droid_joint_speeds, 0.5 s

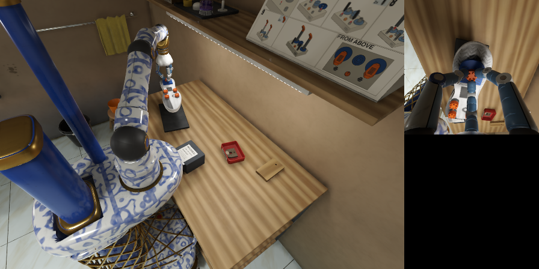R joints -59 58 -7 44 5 78 88, 411 524 217, 1 0 -100, 83 -55 1, 16, tips 0 -15 146, 13 8 146, -15 8 146. Torso joints 592. Base. Camera 30 -457 807, 38 58 -72, 85 -53 1

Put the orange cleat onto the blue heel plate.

[-0.13, 0.03, -0.35, 0.00, 0.30, 0.03, 2.02, 0.99, 0.000, 0.000, 0.000, 0.000, 0.000, 0.000, 0.000, 0.000, 0.000, 0.000, 0.000, 0.000, 0.000]
